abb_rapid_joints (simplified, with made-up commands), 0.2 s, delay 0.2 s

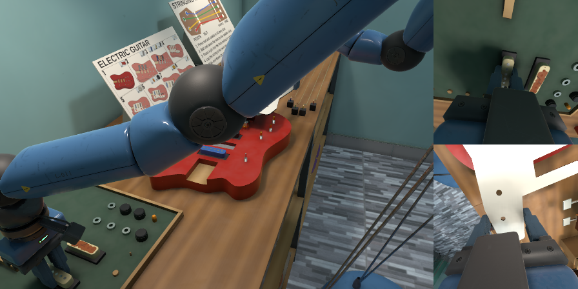R joints -2 19 89 0 -108 -98, 547 -196 125, 0 0 -100, 98 18 0, 69. L joints 45 40 38 0 -78 -25, 476 615 32, 0 0 -100, 34 -94 0, 19. Torso joints 771. Base. Camera 8 630 529, 61 -57 -55, -70 -71 -4
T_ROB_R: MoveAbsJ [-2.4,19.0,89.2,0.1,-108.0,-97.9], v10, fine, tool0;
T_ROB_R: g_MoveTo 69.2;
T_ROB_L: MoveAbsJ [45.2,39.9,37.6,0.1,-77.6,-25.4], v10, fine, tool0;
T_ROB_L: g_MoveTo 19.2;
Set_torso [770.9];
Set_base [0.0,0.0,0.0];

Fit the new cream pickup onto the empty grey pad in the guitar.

T_ROB_R: MoveAbsJ [-2.2,19.0,89.4,0.4,-108.0,-98.0], v10, fine, tool0;
T_ROB_R: g_MoveTo 59.2;
T_ROB_L: MoveAbsJ [44.2,34.8,54.8,0.0,-89.7,-24.4], v400, fine, tool0;
T_ROB_L: g_MoveTo 0.2;
Set_base [0.0,-0.1,0.0];
